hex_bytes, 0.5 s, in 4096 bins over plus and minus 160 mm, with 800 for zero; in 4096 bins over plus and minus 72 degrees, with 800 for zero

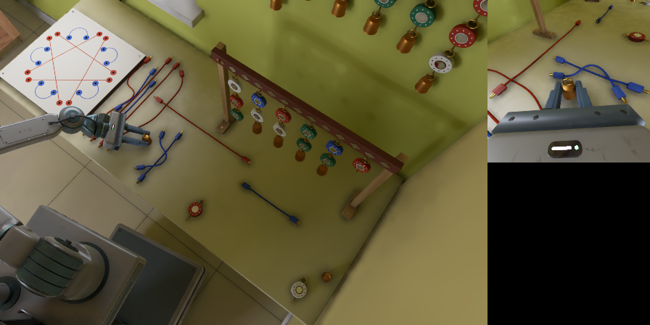R -331 1106 509, 87 50 -4, -5 -1 -100, 26. Base. Camera 1131, -1 93 36, 100 1 0

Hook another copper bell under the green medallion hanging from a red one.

9B08257B78367DB7E4CB9800800800
